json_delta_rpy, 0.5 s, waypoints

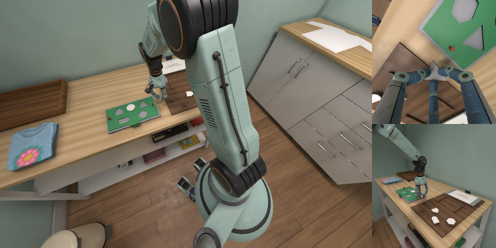R 465 -118 68, 0 0 -100, 98 -19 0, 19, tips 0 -16 145, 16 8 146, -17 9 145. Base. Camera 21 160 592, 35 -38 -86, -74 -67 0

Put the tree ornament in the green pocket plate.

{"arm": {"position": {"x": 61.0, "y": 85.5, "z": -5.7}, "rotation": {"roll": 0.0, "pitch": -0.1, "yaw": -12.1}, "grip": 0.03, "thumb": {"thumb_x": 0.0, "thumb_y": 5.2, "thumb_z": -2.4}, "index": {"index_x": -8.8, "index_y": -4.7, "index_z": -4.1}, "middle": {"middle_x": 9.0, "middle_y": -4.6, "middle_z": -4.1}}}
